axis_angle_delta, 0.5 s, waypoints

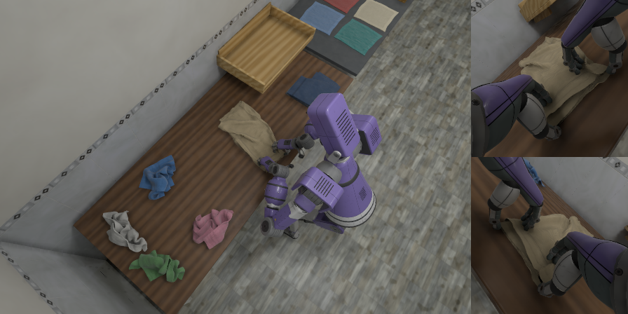R 350 -49 19, 5 2 -100, 93 36 6, 51, tips 15 14 124, 21 80 125, 4 80 125, -13 80 122. L 357 82 18, 4 -1 -100, -94 33 -4, 52, tips 15 -13 124, 21 -80 125, 4 -80 125, -13 -81 121. Base. Camera 126 714 1583, 24 -33 -91, -78 -63 2

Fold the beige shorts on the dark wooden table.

right position: 0.0 0.0 -0.1; rotation: -0.05 0.98 -0.17 0.2; gripper: 3.5; thumb: 0.0 0.8 0.0; index: 0.0 -0.9 0.0; middle: 0.0 -0.9 0.0; ring: 0.0 -1.1 0.0
left position: 0.0 0.1 -0.1; rotation: 0.32 0.93 0.16 0.4; gripper: 3.6; thumb: 0.0 -0.7 0.0; index: 0.0 0.8 0.0; middle: 0.0 0.8 0.0; ring: 0.0 0.9 0.0
base: 0.0 0.0 0.0
